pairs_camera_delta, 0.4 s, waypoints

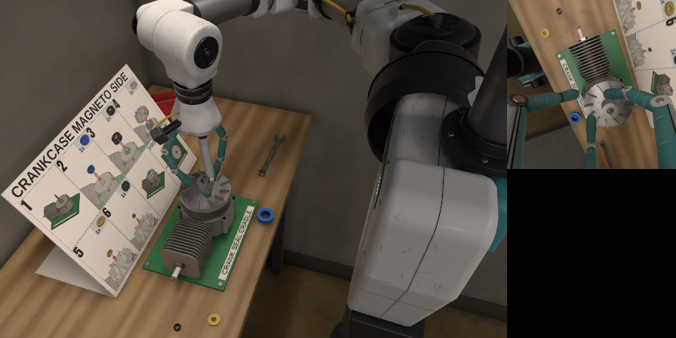R -97 25 842, -1 71 71, -36 -66 66, 41, tips 0 -27 200, 24 13 199, -24 13 200. Base. Camera 815, 0 -70 -71

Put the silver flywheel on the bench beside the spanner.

position x=-6 y=-19 z=+55 rotation rx=+0.6 ry=+0.3 rz=+0.1 thumb thumb_x=+0 thumb_y=+0 thumb_z=+0 index index_x=+0 index_y=+0 index_z=+0 middle middle_x=+0 middle_y=+0 middle_z=+0 | base forward=+1 left=+0 turn_left=+0.0
